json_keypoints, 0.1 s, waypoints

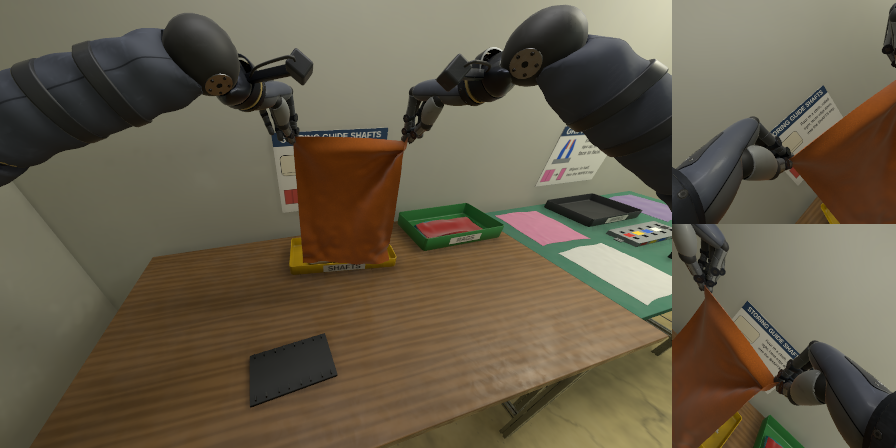R 628 -152 1295, 45 13 -89, 78 42 46, 0, tips 14 45 124, 22 52 126, 4 49 125, -12 47 122, -28 49 109. L 629 91 1294, 48 -14 -87, -86 14 -49, 0, tips 14 -44 125, 22 -50 125, 4 -47 125, -12 -47 122, -28 -49 109. Base. Head 0 32. Camera 141 1 1387, 85 0 -53, 0 -100 0
{"right": {"points": [574.5, -167.5, 1401.1, 620.5, -156.7, 1290.3, 636.2, -148.2, 1299.4], "thumb": [13.5, 44.7, 123.9], "index": [21.8, 52.2, 126.2], "middle": [4.2, 49.0, 125.5], "ring": [-12.5, 46.8, 121.7], "little": [-27.7, 48.8, 109.0]}, "left": {"points": [571.8, 107.7, 1398.6, 620.4, 92.3, 1289.5, 637.6, 89.6, 1299.3], "thumb": [13.7, -43.6, 124.7], "index": [21.7, -49.5, 125.4], "middle": [4.4, -47.4, 124.7], "ring": [-12.4, -46.9, 122.0], "little": [-27.8, -49.4, 108.9]}, "base": [0.0, 0.0, 0.000], "head": [0.000, 0.560]}

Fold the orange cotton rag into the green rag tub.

{"right": {"points": [573.5, -168.5, 1401.4, 619.6, -157.7, 1290.6, 635.2, -149.3, 1299.8], "thumb": [16.8, 58.4, 118.2], "index": [20.4, 41.2, 122.1], "middle": [3.9, 44.8, 123.5], "ring": [-12.5, 47.7, 121.7], "little": [-27.4, 48.7, 108.7]}, "left": {"points": [569.9, 108.7, 1398.7, 618.5, 92.8, 1289.6, 635.9, 89.9, 1299.7], "thumb": [16.5, -59.3, 118.9], "index": [19.9, -39.0, 121.8], "middle": [4.3, -44.2, 123.7], "ring": [-12.4, -47.2, 122.0]}, "base": [6.7, -1.0, -0.310], "head": [0.000, 0.550]}
